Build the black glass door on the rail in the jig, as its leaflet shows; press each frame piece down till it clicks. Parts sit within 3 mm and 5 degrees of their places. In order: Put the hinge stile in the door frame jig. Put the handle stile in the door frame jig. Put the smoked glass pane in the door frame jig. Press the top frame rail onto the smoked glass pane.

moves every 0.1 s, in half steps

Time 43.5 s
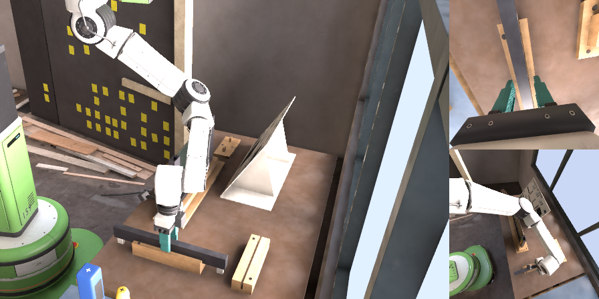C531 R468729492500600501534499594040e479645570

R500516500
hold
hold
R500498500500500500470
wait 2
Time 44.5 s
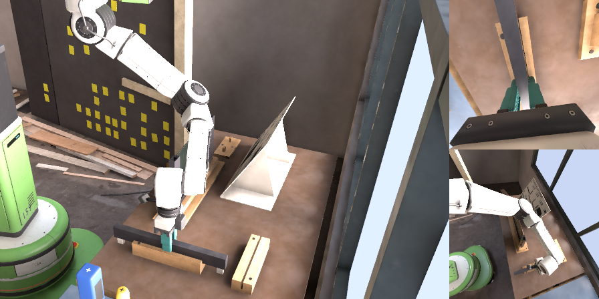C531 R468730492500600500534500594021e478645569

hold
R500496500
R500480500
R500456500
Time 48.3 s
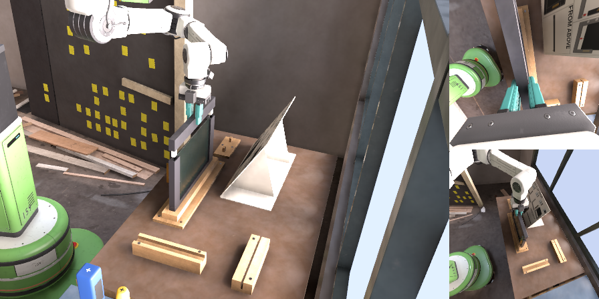C531 R481672580500600500594500467020e459608659

R501510498
R501510498
R500508500
R498508499
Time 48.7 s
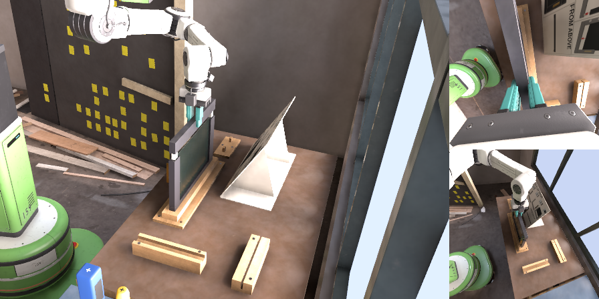C531 R482674580500600500594500467020e459610659

R498510499
R500510500
R500508500
R500508500
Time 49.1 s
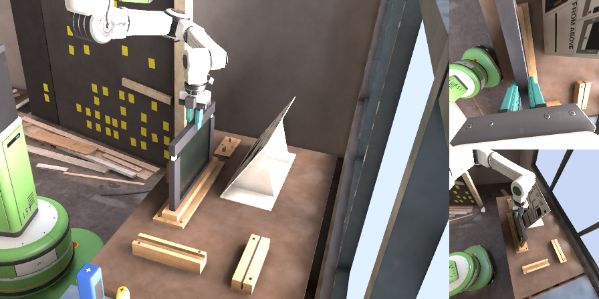C531 R481677580500600500594500467020e458611659

R500508500
R500510500
R500510500
R500508500
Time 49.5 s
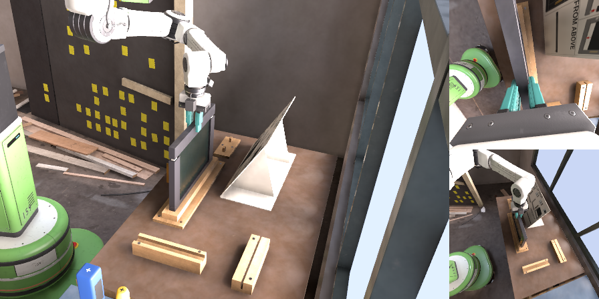C531 R481679580500600500594500467020e458613659

R500508500
R500510500
R500510500
R500510500
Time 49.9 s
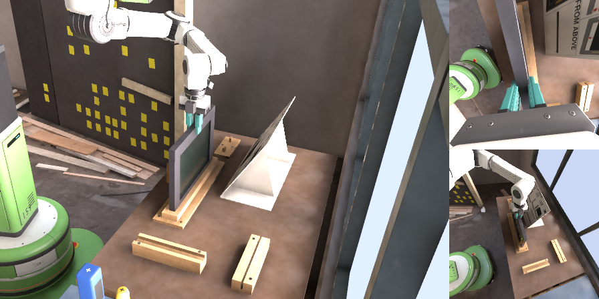C531 R481681580500600500594500466020e458613658

R500514500
R500518500
R500524500
R500524500
hold
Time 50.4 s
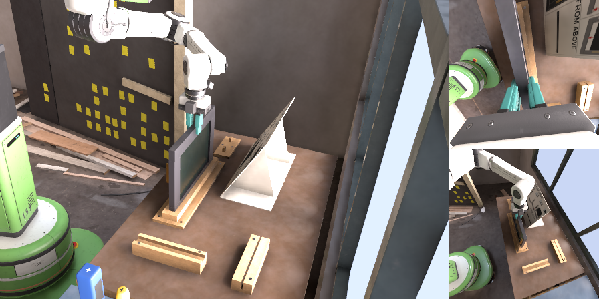C531 R481681580500600500594500467020e458614658

hold
R500508500
R500498500500500500517
R500494500
hold
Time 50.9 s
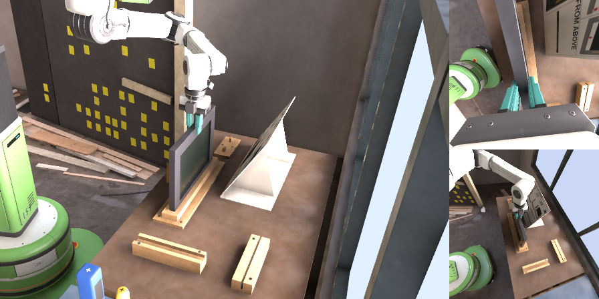C531 R482681580500600500594500466023e458614658

hold
hold
hold
R500498500
R500484500
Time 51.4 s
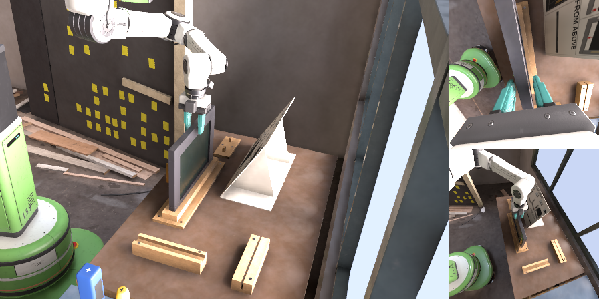C531 R482680580500600500594500467037e458613659

R498466499500500500540
R497444492500500500540
R492432482500500500540e523460490
R484436459500500500540
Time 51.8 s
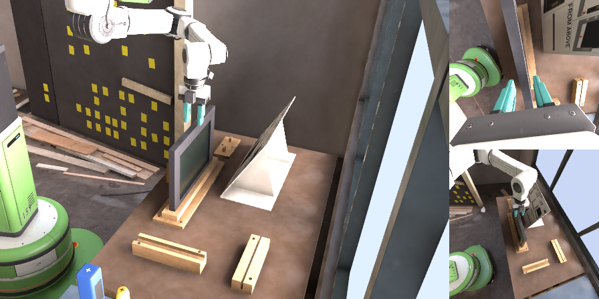C531 R481669578500600500594500467037e461607658

R475450434500500500540
R470462419500500500536
R469468416
R471470422e564488420
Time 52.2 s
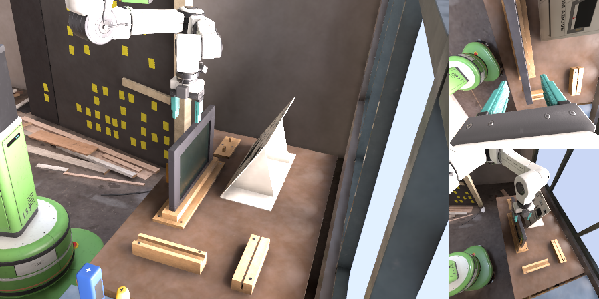C531 R475660562501600500594499467070e475604645

R473474429e556482425
R479480446e540488438
R487486462
R493492480
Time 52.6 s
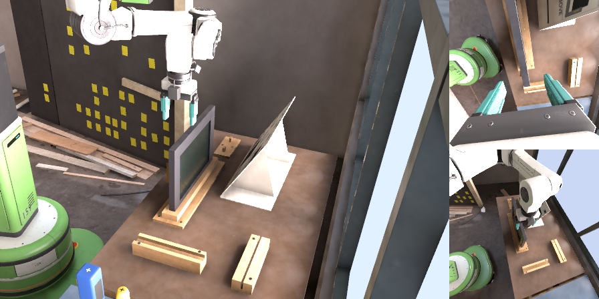C531 R471656550500600500594500467079e484602631

hold
hold
hold
hold
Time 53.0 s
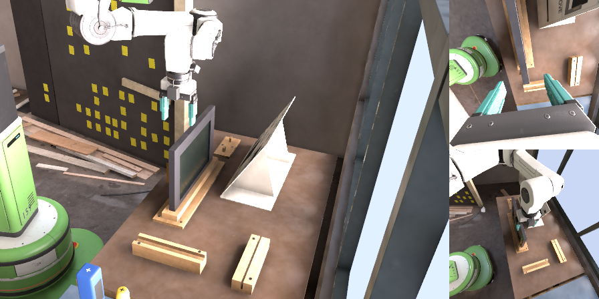C531 R470655549500600500594500467079e485602630

hold
hold
hold
hold
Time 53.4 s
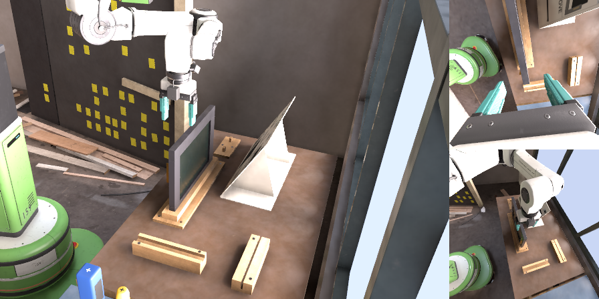C531 R470655549500600500594500467079e485602630

done
